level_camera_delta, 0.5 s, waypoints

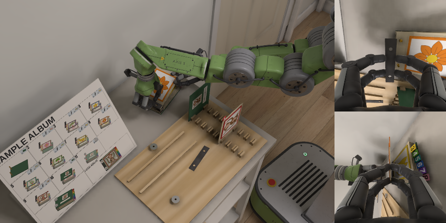R 18 1161 1019, -95 21 -21, 15 95 28, 0, tips 19 -5 145, 18 6 146, -18 6 145, -18 -5 145. L -83 1170 911, 1 100 1, 52 -1 86, 16, tips 18 16 130, 18 -16 130, -18 -16 130, -18 16 130. Base. Camera 1236, -1 80 59, 100 1 0

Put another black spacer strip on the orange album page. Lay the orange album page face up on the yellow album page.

R500506500t500530478i500457464m500458466r500539470 L500501501500500500485t500495497i500507497m500507497r500492496 B500500500
